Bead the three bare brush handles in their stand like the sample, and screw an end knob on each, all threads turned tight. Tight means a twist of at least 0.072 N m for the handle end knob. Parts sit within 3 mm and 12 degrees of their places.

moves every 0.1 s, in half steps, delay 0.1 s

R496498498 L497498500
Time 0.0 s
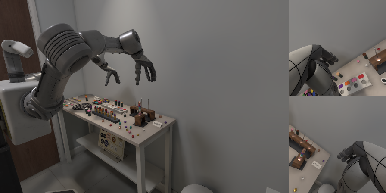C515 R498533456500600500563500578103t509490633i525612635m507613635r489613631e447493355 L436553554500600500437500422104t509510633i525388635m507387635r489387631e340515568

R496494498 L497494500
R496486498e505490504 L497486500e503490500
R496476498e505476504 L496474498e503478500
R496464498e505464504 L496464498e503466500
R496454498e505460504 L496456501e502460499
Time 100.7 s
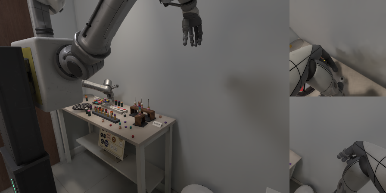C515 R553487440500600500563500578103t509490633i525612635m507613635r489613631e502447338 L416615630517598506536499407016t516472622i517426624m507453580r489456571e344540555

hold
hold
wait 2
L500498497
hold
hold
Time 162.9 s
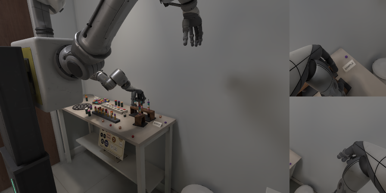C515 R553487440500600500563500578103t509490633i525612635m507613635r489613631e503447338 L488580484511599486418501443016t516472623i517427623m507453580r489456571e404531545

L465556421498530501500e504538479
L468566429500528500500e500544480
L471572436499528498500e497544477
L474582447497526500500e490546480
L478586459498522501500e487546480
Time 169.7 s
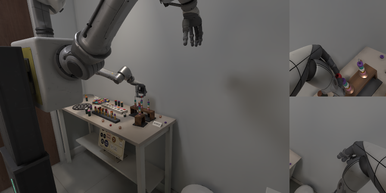C515 R553487440500600500563500578103t509490633i525612635m507613635r489613631e503447338 L492580537509598485415500448002t518462622i519436624m507453572r489455565e381518559

L499524498t500498499i501502499m500500501
L497518500t500499500i500501500
L497506500t500501500i500499500m500500499
Lm500500499
Lt500501500i500499500
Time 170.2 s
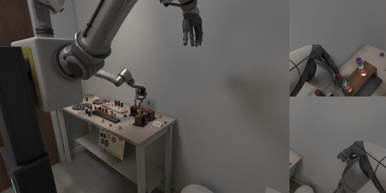C515 R553487440500600500563500578103t509490633i525612635m507613635r489613631e503447338 L492584537509598485415500448003t517463622i519435624m507453572r489455565e381521558

Lt500501500i500499500
Lt499503500i499497500
Lt499507500i499494500m500500503r500500502
Lt499507500i499493500m500500505r500501504
Lm500500506r500501505
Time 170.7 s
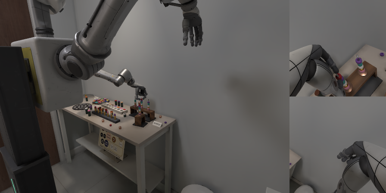C515 R553487440500600500563500578103t509490633i525612635m507613635r489613631e503447338 L492584537509598485415500448011t517468622i518430624m507453574r489456566e381521558

Li500498500m500500505
L497492500t500498500i500502500r500500503
L497470500500502500500t500497499i500503499r500500501
L498448501503506500500t501494498i501505498m500500497r500500497e503456508
L502452509507518502500t500499500i500501500m500500501r500501500
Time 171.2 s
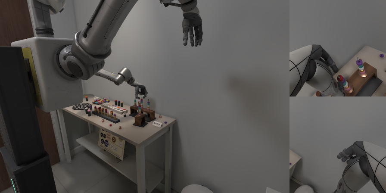C515 R553487440500600500563500578103t509490633i525612635m507613635r489613631e503447338 L493581537509598485414500449012t516469622i518429623m507453580r489456571e381520558

L509470516508530504500t500498500i500502500m500499500r499500500
L513498523508534504500t500501501i500499501m500500502r500500502
L515518526510536503500
L514530525510536503500
L511532522511536502500t500501500
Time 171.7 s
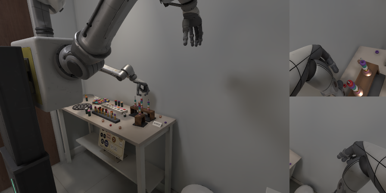C515 R553487440500600500563500578103t509490633i525612635m507613635r489613631e503447338 L496579543502600492403500475010t517468622i518430623m507453580r489457571e384510559

L510534520513536500500
L509534518513534500500
L511534517512534499500e534490489
L511536517512536499500
L509536518512536499500
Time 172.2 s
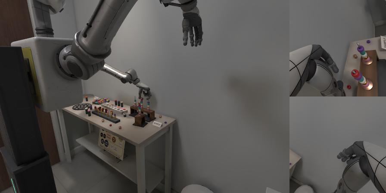C515 R553487440500600500563500578103t509490633i525612635m507613635r489613631e503447338 L499589548500600502400500507011t517469622i518429624m507453580r489457571e390507557

L508534517510536497500
L505536516510536497500
L507536515512536496500
L507538515512536496500
L505540514511534494500
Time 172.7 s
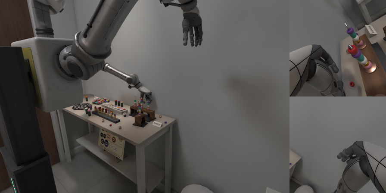C515 R553487440500600500563500578103t509490633i525612635m507613635r489613631e503447338 L502599553505599511408500540011t517469622i518429624m507453580r489457571e398510554

L506542511506526495500
L504544512506516498500
L502528506
L498508501
hold
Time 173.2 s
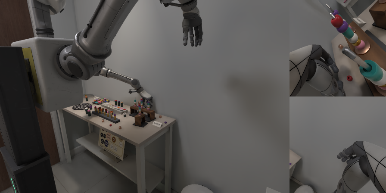C515 R554487440500600500563500578103t509490633i525612635m507613635r489613631e503447338 L505609556509599514416500554011t517469622i518429624m507453580r489457571e401523549

hold
L496514498e510510490
L498530497e513522485
L498538494e514532482
L500538493e513534480
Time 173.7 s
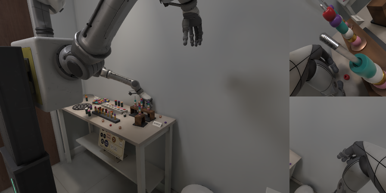C515 R553487440500600500563500578103t509490633i525612635m507613635r489613631e503447338 L504613556509599515416500554011t517469622i518429624m507453580r489457571e402524548

L498536494e513532480
L498532494e513528480
L496516495e510518487
L496504498e507508492
hold
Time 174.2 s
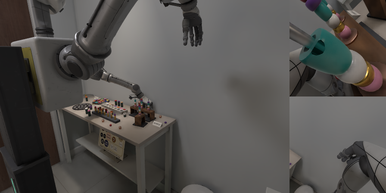C515 R553486439500600500563500578103t509490633i525612635m507613635r489613631e503447338 L505620555510598515416500554011t517469622i518430623m507453580r489457571e404530545

Lt500497500i500503500m500500499r500500499
Lt500495499i500504499m500500496r500500497
L496504498500500500500
L494502499t500496499i500503499m500500496r500500497
L494498499i500502500m500500497r500500497
Lt500498500m500500497r500500497
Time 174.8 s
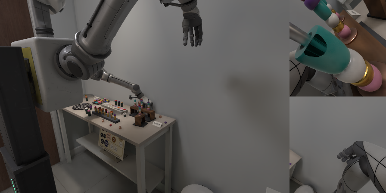C515 R553487440500600500563500578103t509490633i525612635m507613635r489613631e503447338 L505620555510598514416500554005t517464621i519434622m507453576r489457568e404531544

Lt500498500i500502500m500500497r500500497
L496498498t500498500m500500497r500499497
Lt500498500i500503500m500499497
Lt500498500r500499498
Lm500499499r500499499
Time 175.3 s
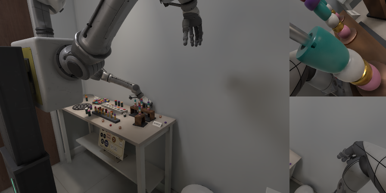C515 R553487440500600500563500578103t509490633i525612635m507613635r489613631e503447338 L505620555510598514416500554003t518463621i519435622m507453571r489456563e404530545

Lt500497500i500503500r500499499
Lt500497499
hold
Lt500496499i501504499
Lt500496499
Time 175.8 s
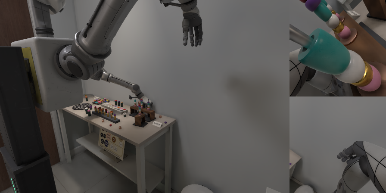C515 R553487440500600500563500578103t509490633i525612635m507613635r489613631e503447338 L505620555510598514416500554003t518463621i519435623m507452570r489455562e404530545

Lt500496499
hold
L496498498
L496488498
L496476498
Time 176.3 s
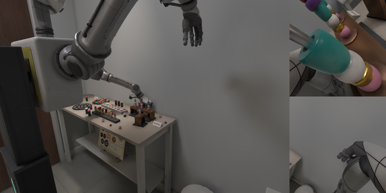C515 R553487440500600500563500578103t509490633i525612635m507613635r489613631e503447338 L505620555509599514416500554002t518462622i519435623m507452570r489455562e404530545

L497468500t500497500i500503499
L497464500t500499500i500502499m500500501r500500501
L496460495500498500500m500500502r500500502
L497454492500494500500t500498499m500500503e498458514
L498434481500486500500r500501502
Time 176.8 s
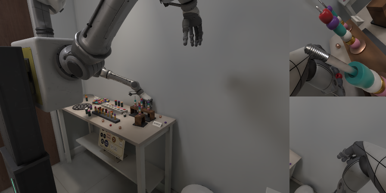C515 R553487440500600500563500578103t509490633i525612635m507613635r489613631e503447338 L504612554509598515415500553003t517463622i519435623m507452571r489455563e402525548

L499412468500480500500
L498402458500476500500
L498402454497474500500t500497499i500503499
L498402451497474500500
L498406451497474500500t500496499i500504499m500500499r500499499
